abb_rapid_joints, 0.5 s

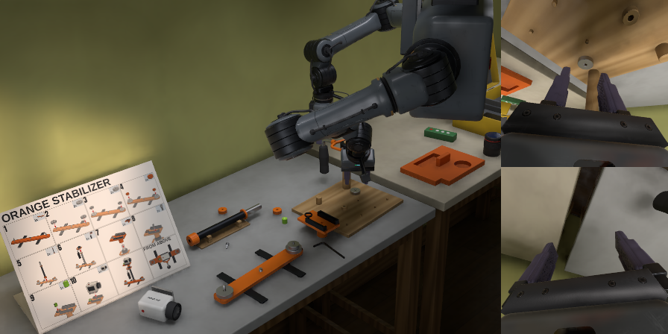R joints 71 60 -90 112 -78 -15 140, 395 -309 104, 0 0 -100, 0 100 0, 94. L joints 68 19 -111 122 -43 -40 96, 246 -69 77, 10 -46 -88, 98 22 0, 46. Torso joints 517. Base. Camera -32 1708 1049, 29 -84 -46, -95 -30 -6
T_ROB_R: MoveAbsJ [70.8,60.4,-90.3,112.4,-77.6,-15.2,140.4], vmax, fine, tool0;
T_ROB_R: g_MoveTo 94.0;
T_ROB_L: MoveAbsJ [68.5,18.5,-111.3,122.2,-43.4,-40.0,96.2], vmax, fine, tool0;
T_ROB_L: g_MoveTo 45.6;
Set_torso [516.8];
Set_base [0.0,0.0,0.0];

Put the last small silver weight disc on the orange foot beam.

T_ROB_L: MoveAbsJ [64.1,14.6,-113.2,112.9,-37.3,-39.3,89.2], vmax, fine, tool0;
Set_base [0.0,0.1,0.0];
